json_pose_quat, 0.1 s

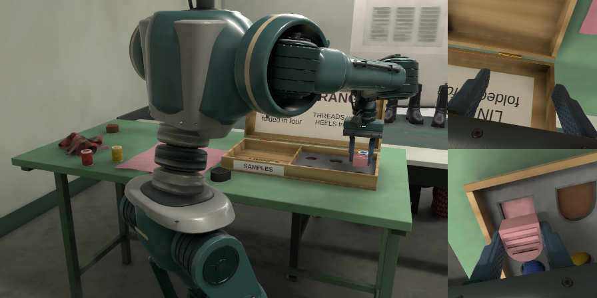R 565 -51 74, 1 -1 -100, -52 86 -2, 41. L 485 338 155, 28 13 -95, -44 90 -1, 76. Base. Camera -487 -733 493, 58 75 -31, 79 -61 0
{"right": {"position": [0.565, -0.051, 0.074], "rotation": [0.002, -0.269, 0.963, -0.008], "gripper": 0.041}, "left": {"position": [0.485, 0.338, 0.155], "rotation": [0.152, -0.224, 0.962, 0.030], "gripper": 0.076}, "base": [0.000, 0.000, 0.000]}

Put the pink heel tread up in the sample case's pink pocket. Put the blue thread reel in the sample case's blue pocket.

{"right": {"position": [0.559, -0.057, 0.053], "rotation": [0.002, -0.267, 0.964, -0.007], "gripper": 0.031}}
